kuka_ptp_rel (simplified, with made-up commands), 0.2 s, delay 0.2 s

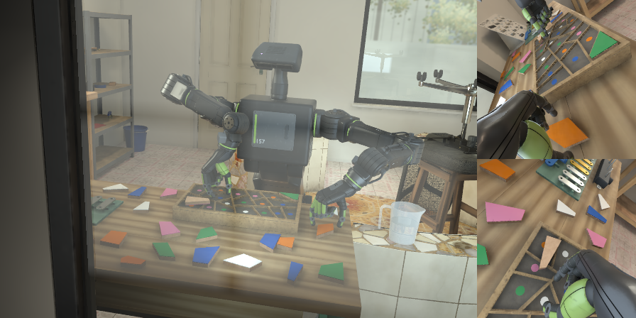R joints 116 19 -115 91 -75 89 -21, 492 -88 70, 8 34 -94, -2 -94 -34, 22, tips 15 21 125, 15 72 126, 7 43 74, -10 41 66, -22 39 59. L joints 83 56 -80 84 115 -69 -55, 513 244 30, 1 0 -100, -21 98 -1, 41, tips 15 -8 124, 15 -85 126, 6 -44 74, -10 -40 66, -22 -39 60. Torso joints 322. Base. Camera 1759 273 559, -93 -23 -28, -25 97 5

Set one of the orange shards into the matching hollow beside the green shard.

R: PTP_REL {A1 0.03, A2 0.02, A3 0.00, A4 0.07, A5 0.00, A6 0.00, A7 0.04}
R: GRIP(21.5)
L: PTP_REL {A1 -0.54, A2 0.08, A3 -0.05, A4 0.22, A5 -0.19, A6 0.52, A7 -0.15}
L: GRIP(33.4)
L: SET_thumb({thumb_x 0.0, thumb_y -1.1, thumb_z 0.0})
L: SET_index({index_x 0.0, index_y 1.7, index_z 0.0})
